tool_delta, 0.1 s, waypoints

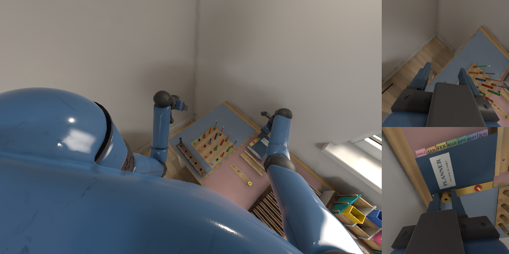R 484 763 399, 0 100 0, -84 0 -54, 30. L -65 590 495, 24 83 51, 95 -9 -31, 70. Base. Camera 1595, 0 86 52, 100 0 0

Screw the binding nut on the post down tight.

R500500500500500445501 L499500500 B500500500
